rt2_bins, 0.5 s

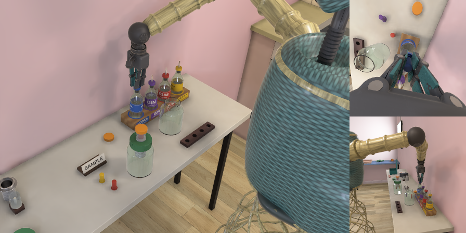R 751 -135 219, 0 1 -100, 98 -21 0, 13. Base. Camera -40 1032 1197, 35 -69 -63, -85 -51 8

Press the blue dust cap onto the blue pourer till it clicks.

0 128 128 113 128 128 128 255 128 128 128
